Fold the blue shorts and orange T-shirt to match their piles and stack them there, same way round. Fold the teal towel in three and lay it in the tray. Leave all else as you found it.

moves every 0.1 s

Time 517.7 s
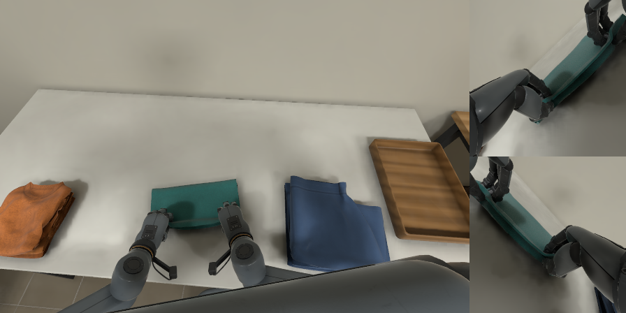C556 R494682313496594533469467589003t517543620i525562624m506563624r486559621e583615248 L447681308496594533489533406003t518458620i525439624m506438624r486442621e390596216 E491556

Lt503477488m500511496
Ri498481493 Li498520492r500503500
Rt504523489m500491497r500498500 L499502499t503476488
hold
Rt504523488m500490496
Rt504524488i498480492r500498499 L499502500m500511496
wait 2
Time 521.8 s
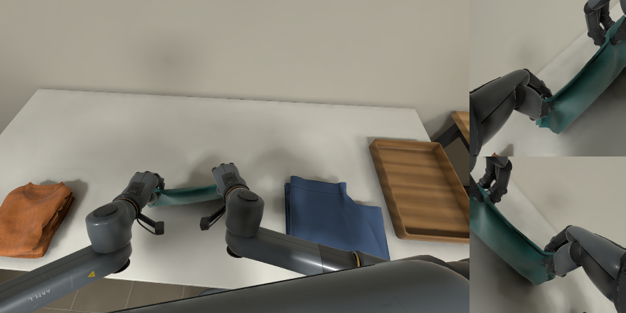C557 R491651329497597525469475592001t517543621i525561625m506561625r487554621e583614258 L444651324498597525490525404002t518458622i525440625m506440625r487447621e380583228 E491556

R498486513498500500500 L498486512497500500500
R499485512498500500500e497499514 L499486512497501500500
R499485511497500500500e497498515 L499485512498501500500t503472486r500501500
R499485512 L499485512498500500500
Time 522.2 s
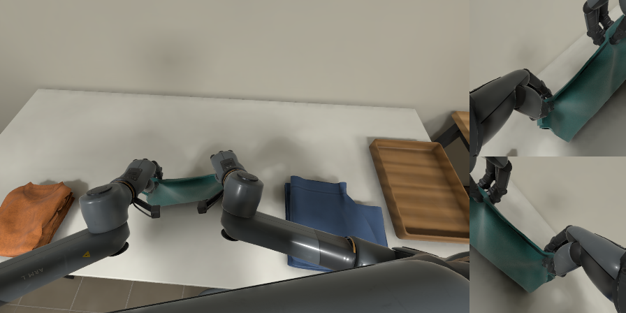C557 R491645334497598522469478593001t517543621i525561625m506560625r487554621e581614263 L443645329498598522489521403002t518458622i525440625m506440625r487448621e378580234 E491556

R498485512498500499500 L498484511498500500500
R498485511497500499500 L498485511497500500500i498523490
R498484510497500500500 L498485511497500499500m500512494
R499484510498500500500 L499484510498500499500
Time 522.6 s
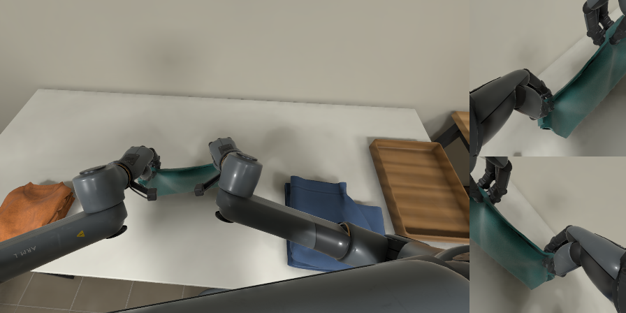C557 R490638339498598518469482593001t517543621i525561625m506560625r487554621e578613269 L442638334498598518490517402002t518458622i525440625m506440625r487448621e377576239 E491556

R499484510498500500500 L499484509498500500500
R499484508 L499484509498500500500e497488511
R499484508499500499500 L499484508
R499485507498500499500 L499484507499500500500
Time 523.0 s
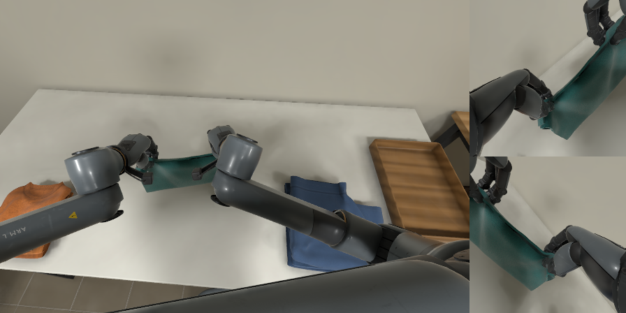C557 R489631343498599516469485594001t517543621i525560625m506560625r487554621e575613274 L442631338499599515490515402002t518458622i525440625m506440625r487448621e376572243 E491556

R499485507i498479491 L499485507498500500500
R499485507499500500500 L499485507
R499485506 L499485506499500500500
R500485506499500500500 L499485505499500500500
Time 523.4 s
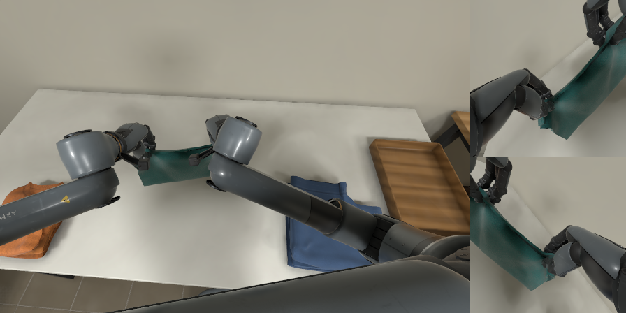C557 R489625346498599514469487594001t517543621i525560625m506560625r487554621e573612278 L441625341499599513490513401002t518458622i525440625m506440625r487448621e375568246 E491556

R499485505 L499485505499500500500
R499486504499500500500e496496512 L499486505499500500500
R499486505499500500500 L499486505499500500500
R500487505499500500500 L500487504499500500500
